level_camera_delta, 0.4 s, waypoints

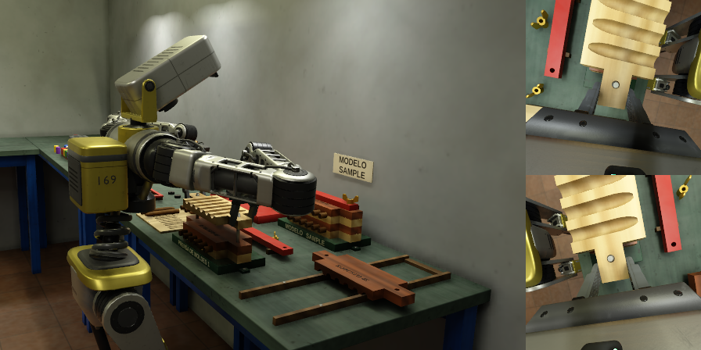R -45 398 1370, -20 92 33, 85 0 53, 44. L -202 398 1622, 20 92 -33, -85 0 -52, 44. Base. Camera 1400, 1 19 98, 100 -3 0

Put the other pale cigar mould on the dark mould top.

R502526500501500500486 L501526501501500501486
